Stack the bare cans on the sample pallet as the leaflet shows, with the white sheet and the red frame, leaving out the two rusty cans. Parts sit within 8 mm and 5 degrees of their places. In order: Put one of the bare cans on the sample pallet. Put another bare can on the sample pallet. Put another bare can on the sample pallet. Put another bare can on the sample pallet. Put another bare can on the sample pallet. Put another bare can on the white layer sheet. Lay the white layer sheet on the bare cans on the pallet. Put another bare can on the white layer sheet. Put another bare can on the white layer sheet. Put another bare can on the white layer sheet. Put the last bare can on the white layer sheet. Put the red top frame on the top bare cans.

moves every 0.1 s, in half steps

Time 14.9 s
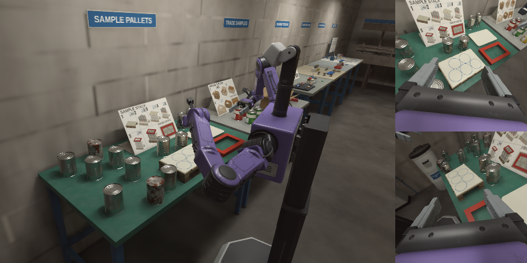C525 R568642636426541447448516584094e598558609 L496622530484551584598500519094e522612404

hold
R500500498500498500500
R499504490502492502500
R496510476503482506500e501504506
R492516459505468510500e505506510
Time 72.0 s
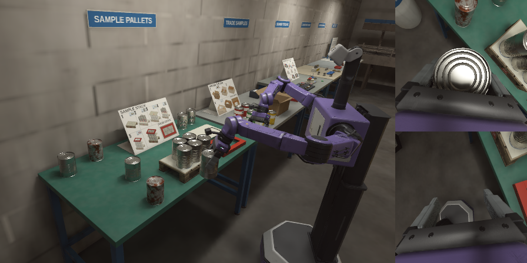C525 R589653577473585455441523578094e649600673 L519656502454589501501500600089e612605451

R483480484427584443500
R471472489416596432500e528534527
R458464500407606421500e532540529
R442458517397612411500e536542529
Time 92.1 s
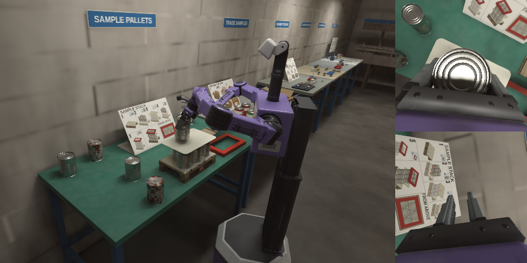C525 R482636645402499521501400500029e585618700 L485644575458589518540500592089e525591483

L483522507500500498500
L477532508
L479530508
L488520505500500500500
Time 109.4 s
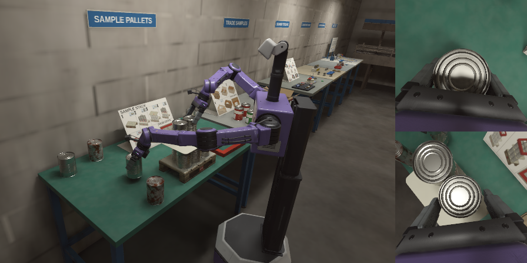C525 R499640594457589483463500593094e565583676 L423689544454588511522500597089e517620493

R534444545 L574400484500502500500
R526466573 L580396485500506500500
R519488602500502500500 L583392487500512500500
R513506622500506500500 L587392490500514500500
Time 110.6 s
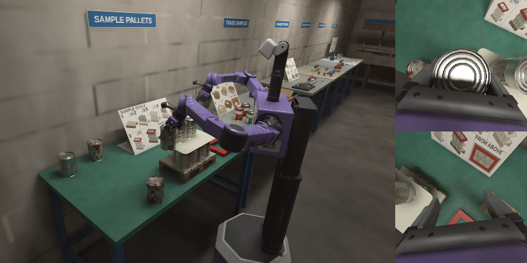C525 R504643651454588495492501600094e598601702 L471642543458588522545500589089e538602460

R496546632502536500500 L622484553500518500500
R497546630502536500500 L621494559500520500500
R496548632502536500500 L617502565500518500500e493490509
R499548630502536500500 L612508574500518500500
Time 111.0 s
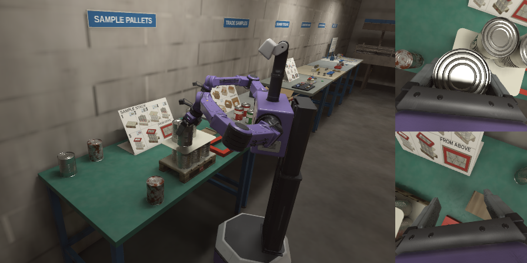C525 R503651673454588505513501599094e606607704 L492641552460588526555500584089e540600459

R498548632502536500500 L593510581500516500500
R499550630500536500500 L571510583500514498500
R499550630500536500500 L546504574
R499548630500536500500 L525502560
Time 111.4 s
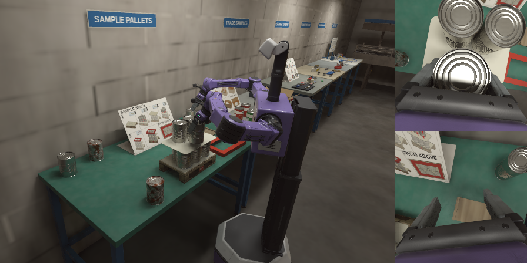C525 R503660696456589515534501594094e609611704 L505644566463588529562500579089e534595467

R501546631502534500500 L510498543
R503544629502534500500 L502496522
R503542629502532502500e488510501
R501540627502532502500
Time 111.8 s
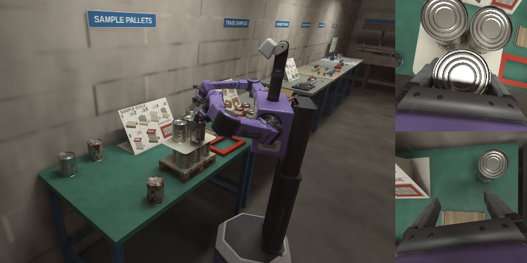C525 R503668719460589524552501585094e608612704 L506644572463588529562500579089e531593472

R500538618502528500500
R499532606502524500500 L502496500500502502500
R498526588502518500500
R500518566502514502500 L502496498
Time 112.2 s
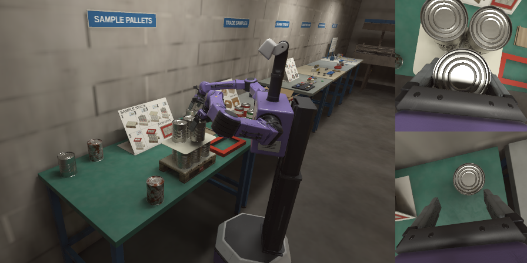C525 R503675738465589530565500576094e603612704 L506644572463588529562500578089e531593472

R500510542502510502500
R500504520
hold
R500498502
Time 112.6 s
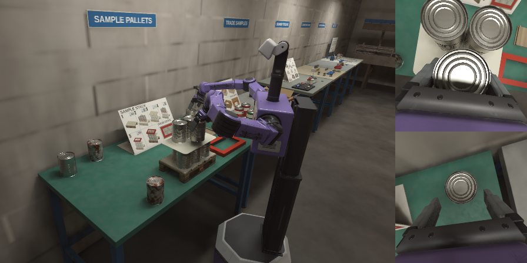C525 R503676744465588532568500573094e601612704 L506644572463588530562500578089e531593471

hold
hold
R495518506 L496508504500500498500
R489538511 L489520509
R478564520 L485528513
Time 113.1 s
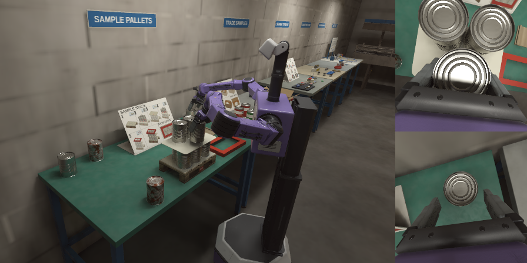C525 R502680745465588532568500573094e599612703 L505646572464588530562500578089e530594472

R472576526 L483526515
R471578528 L487520509498500500500e487514513
R476566522 L492512505e489512509
R482548517e459526486 L498506502e493508505
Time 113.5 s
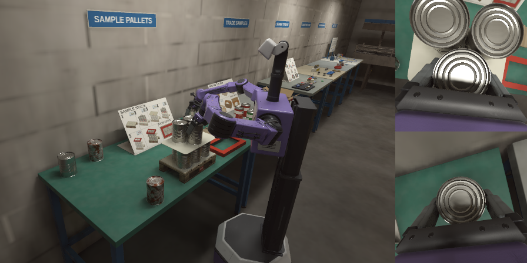C525 R496693749466588532568500573094e589614701 L503650574464589529562500578089e528596475

R487532511 L500502502
R493518507 L502500500
R498508504
hold
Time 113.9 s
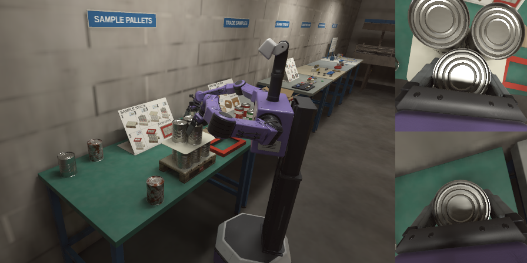C525 R495696751465588532568500573094e585617700 L503651575464589529562500578089e528596475

hold
hold
R500498500500500500460 L502500500500500500510
R500498500500500500460
R500500498500500500490
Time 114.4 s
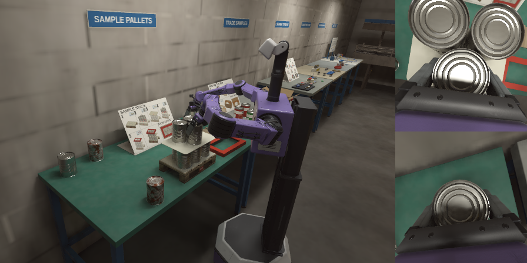C525 R495696751465588532568501573089e585617700 L503650575464589529562500578094e528596475

R500498498500500498490
R500492498500500498490 L505490494
R500478498 L511472489
R501462490500498500500 L522448482
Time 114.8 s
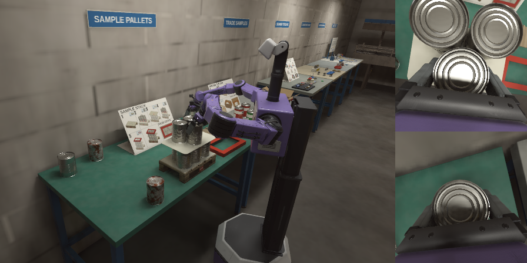C525 R495696751466589532568500573089e585617700 L503649574464589529562500578094e528596474

R500450474 L530428475
R500440452500492502500 L533424471
R500426430500488500500 L523434472
R497414415500482500500 L505448464500498500500
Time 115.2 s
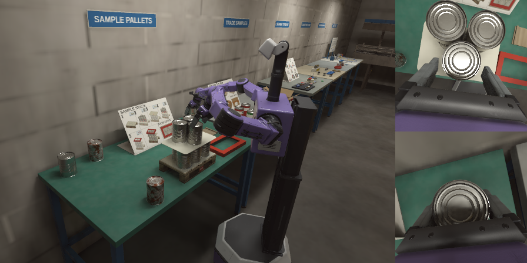C525 R495689746465588531566500575089e591613701 L508638571464588529562500578094e533591470

R496408405500480500500 L486450453500494500500
R497408401500478500500 L466456431500488500500e532514455
R497406399500478502500e536490507 L449466413500482500500e534526451
R497406399500478502500e528492504 L436494404500476498500
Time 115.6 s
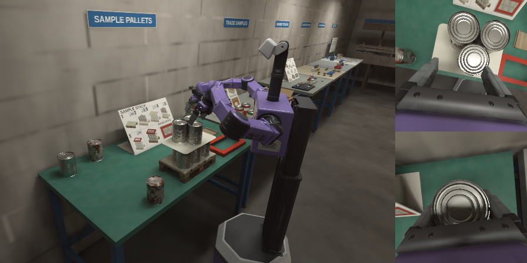C525 R495672728461588526555500583089e598609703 L503629560462588527558500582094e539592463

R497406399500478500500 L426528401500470500500
R497406401500478500500 L426558405500468500500
R497408403500478500500 L432580410498466500500
R496414409500480500500 L441584418498470500500
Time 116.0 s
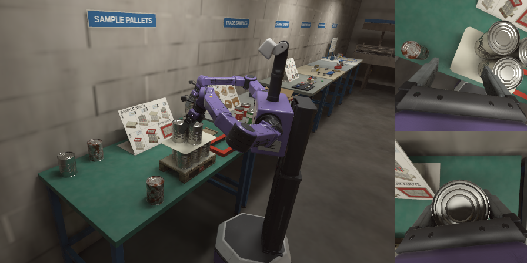C525 R494656711458588521544500590089e601607703 L491637543458589520542499591094e544600455

R497424419500484500500 L452582429500472500500
R498436434500488500500 L463570445500478502500
R498450450 L473556460500484502500
R501466466 L484536476
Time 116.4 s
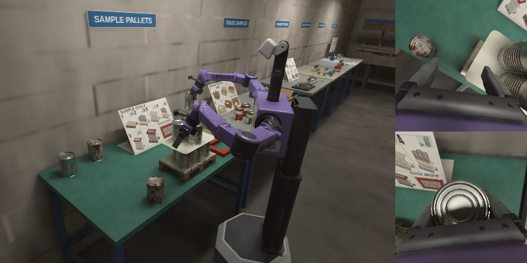C525 R494645699457588517537500593089e600603703 L483650533456589514529500596094e547606451

R501482484 L493518487500496500500
hold
hold
hold
hold
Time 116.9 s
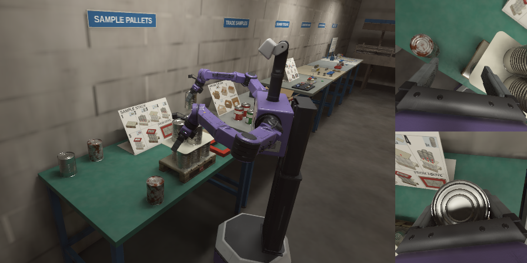C525 R494644697457588517537500593089e600603702 L482652531456589513527500596094e548607451

hold
R502494498
R502494496
L500498498
R502494496
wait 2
L502500498 B499500501
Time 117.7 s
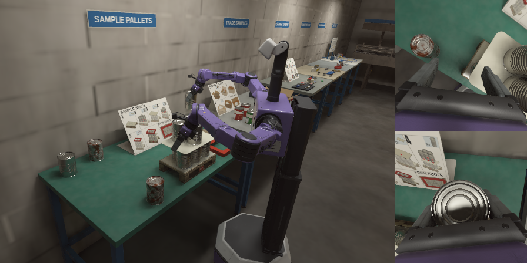C525 R494643696457588517537500593089e600602702 L482652531456589513527500596094e548607451

B493500508
B482500522
R504492496 B468499539
R509488493 L509496493 B456498554
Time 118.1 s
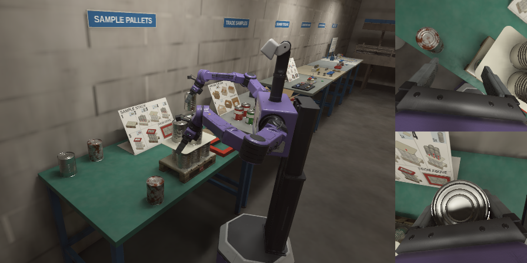C525 R492644690456589515532500595089e599602700 L489652524456589510522500598094e560607446

R509486491 L511494491 B446497565
R507490493 B439496573
B435495577
R502496500 L504498500 B434495578
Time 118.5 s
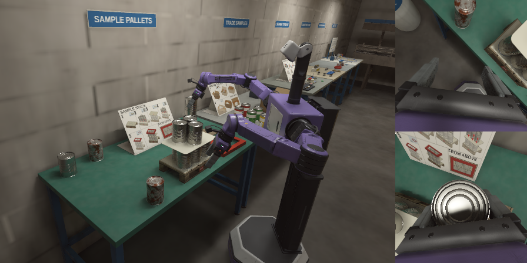C525 R495643659454588506512500599089e597602692 L525652496454589502503499600094e609607435

B437496573
B443496566
B452497556
L496500502 B463498543
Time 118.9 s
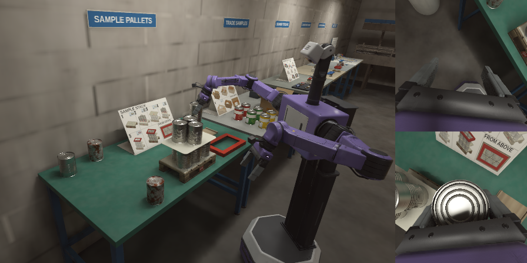C525 R503643632453588497493500600089e596602683 L564651478454589493483499599094e658607434

R498500504 L494502501 B477499526
hold
R497500506 L492502503
hold
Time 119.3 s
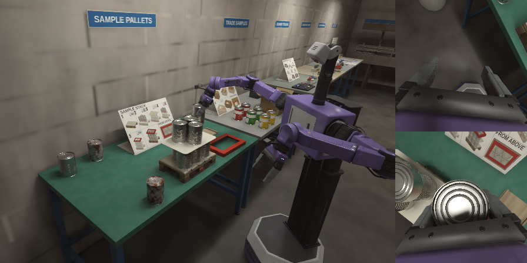C525 R506643627453588495489500599089e597602681 L573652475455589491479499598094e669607435

hold
hold
R508492497 B500500500
R516494483500496500500
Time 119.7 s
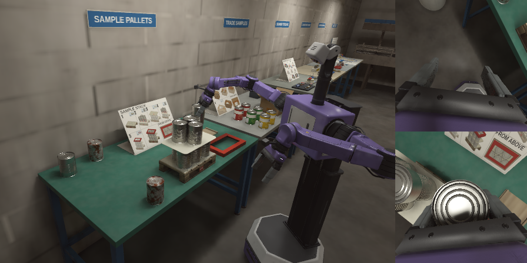C525 R506643627453588495489500599089e597602682 L573652475455589491479500598094e668606435

R525498464500492500500
R544496436500486500500
R558494411500480500500
R566492391500474500500
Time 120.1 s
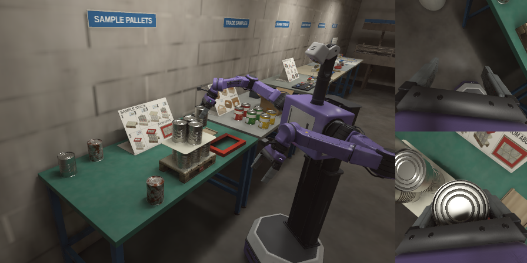C525 R512643618454588492482500598089e597601681 L573652475455589491479500598094e668606435

R562494385500472500500
R548496390500474500500
R533496403500478500500e469480465
R517496423500484500500
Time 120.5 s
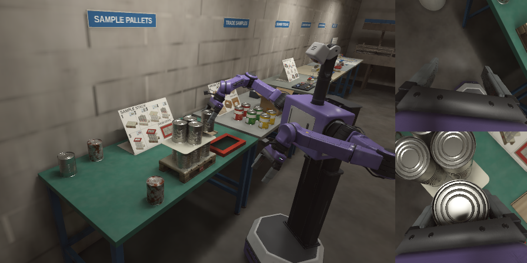C525 R521643599456589485467499594089e593597676 L573652475455589491479500598094e668606435

R507496442
R501496468
R501496486
hold
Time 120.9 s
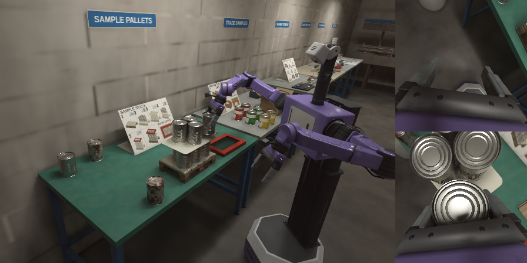C525 R522643591457589483463499593089e589595672 L573652475455589491479500598094e668607435

hold
hold
hold
R492508495
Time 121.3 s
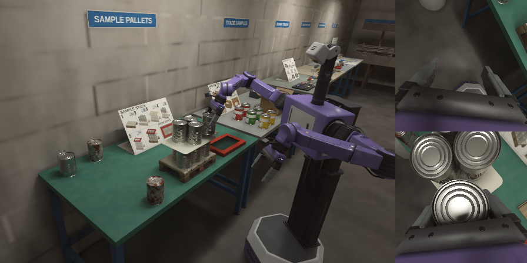C525 R522643591457589483463500593089e589595672 L573652475455589491479500598094e668607435

R483520492500502498500
R477528490
R477526490
R483518492
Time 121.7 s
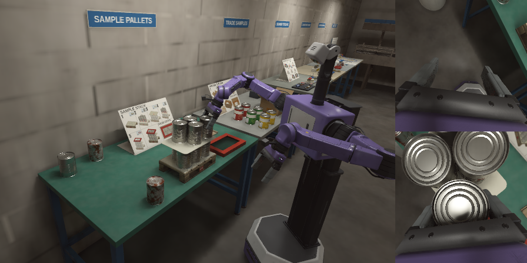C525 R518649589458589484464500593089e587596669 L573652475455589491479500598094e668607435

R490510495500500500500
R496504498
hold
R500500500
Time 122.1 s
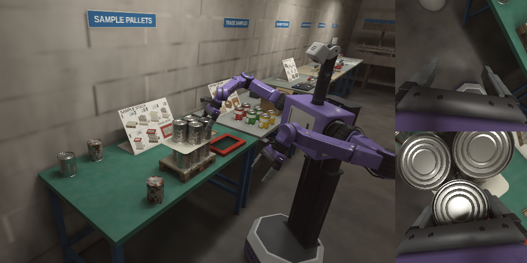C525 R516650589458589484464500593089e586596668 L573652475455589491479500598094e668607435

R500500500500500500510
hold
R504498500
R512484503
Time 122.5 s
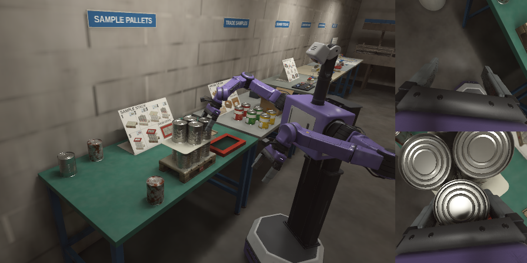C525 R517650589458589484464500593094e586596668 L573652475455589491479499598094e668607435

R519462508
R531436513
R537422513
R533424511
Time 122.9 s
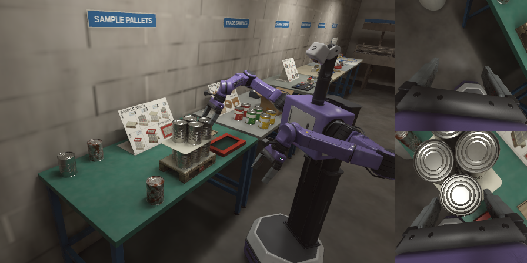C525 R522639591457589483464500593094e589593670 L573652475455589491479499598094e668607435

R521436508500500500460
R510448505500500498460e506490501
R504456502500500498465
R502470500
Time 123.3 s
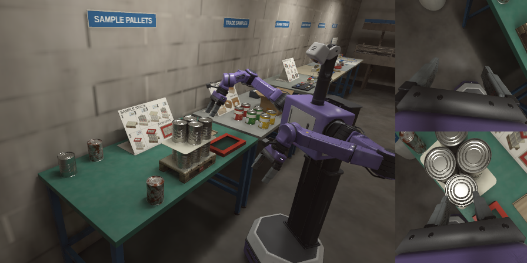C525 R524630591458589483464500593050e591591671 L573652475455589491479500598094e668607435

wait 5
R500500500
hold
hold
hold
hold
R498502502
hold
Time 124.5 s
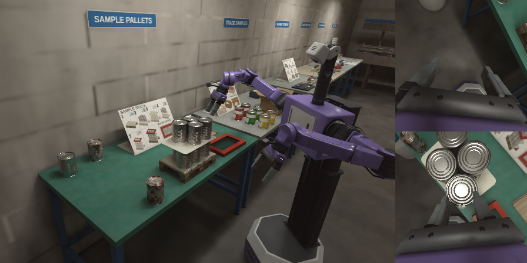C525 R524629591458589483464500593050e591590671 L573652475455589491479500598094e668607435

hold
R500500500
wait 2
B502500501
B506500504
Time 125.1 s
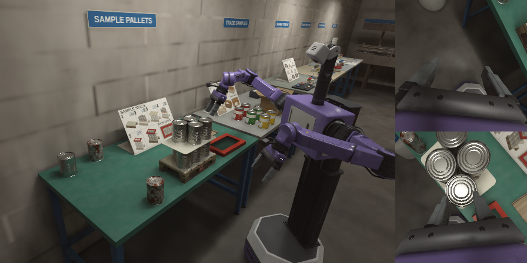C525 R524629591458589483464500593050e591591671 L573652475455589491479500598094e668607435

B514500509
B522500515
B530501521
R494502495 B537501526
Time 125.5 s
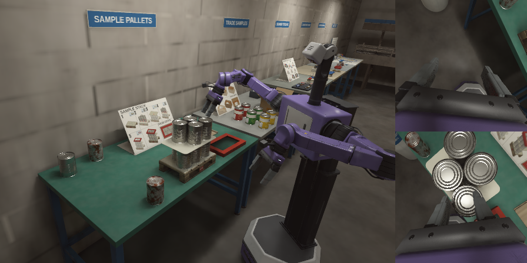C525 R516629584458589482461500592050e580591666 L569651470455589489476500597094e666607432

B544501530
L500502498 B550501532
B556502538
B562502541
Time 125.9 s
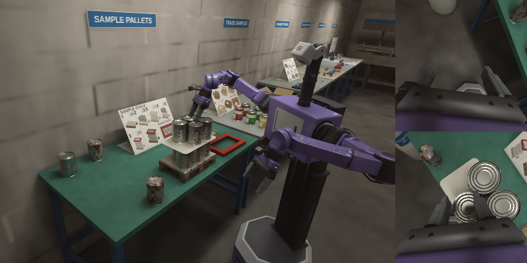C525 R497629563460589478453500588050e554590651 L560651454456589485467500594094e660607426

R498502496 L498502496 B567503544
B570503546
B573503549
B576503548
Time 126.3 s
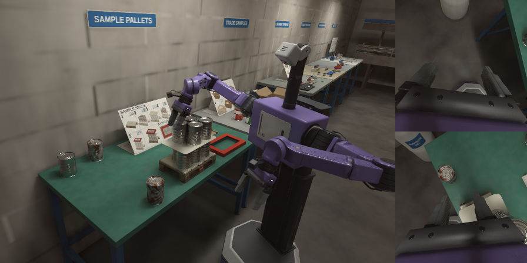C525 R473629531464589473442500581050e518590625 L550652431459589480455500589094e653607416

B578504551
B579504552
B579504551
L502500498 B578504549
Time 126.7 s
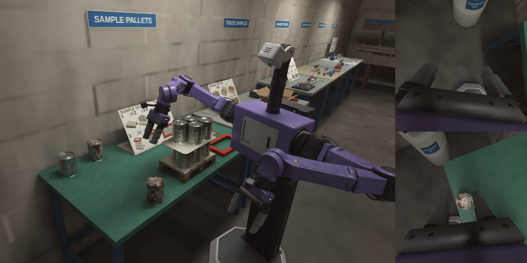C525 R454629497467589469432500573050e483590591 L543652407461589475444500583094e646607403

B576504550
R502498500500500502500 B574504548
B571503545
B568503543
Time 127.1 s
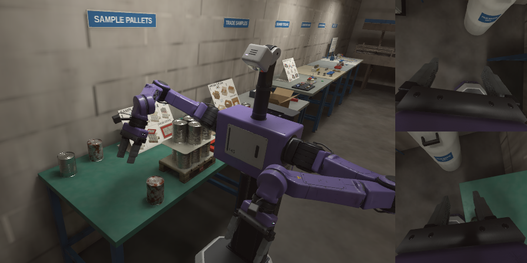C525 R436629451472589464421500562050e454590554 L538652377466589469432500574094e641607391

B563503540
B558503538
R502498502 B551502532
B545502528
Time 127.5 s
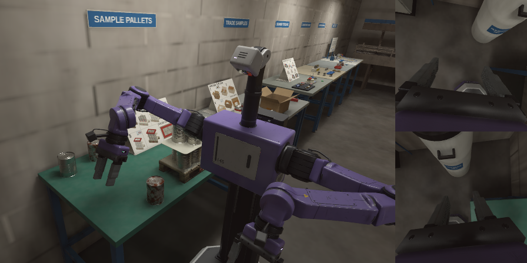C525 R428629418476589462415500553050e435590523 L538652355469589466425499566094e638607380

B538501524
L500498504 B531501520
R502498504 B524501514
R501498506 L500498504 B516501511
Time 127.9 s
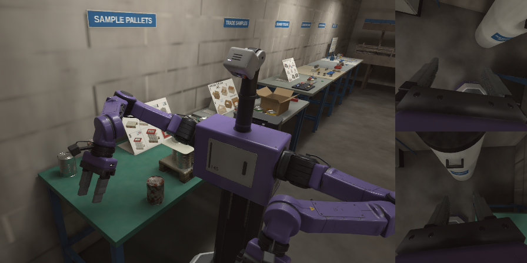C525 R425629399478589460412500548050e425590504 L538652343471589464421499561094e637607374

B508501505
B502501500
B501501496
B501501490
